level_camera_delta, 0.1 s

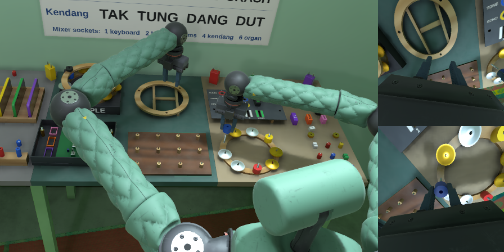R 253 1086 1203, 0 100 0, 95 0 -30, 30. L 30 1010 1368, 0 100 0, 86 0 -50, 44. Base. Camera 1166, 7 67 74, 100 -10 0

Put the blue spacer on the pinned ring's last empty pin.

R500513500500500500492 L500500500 B500500500
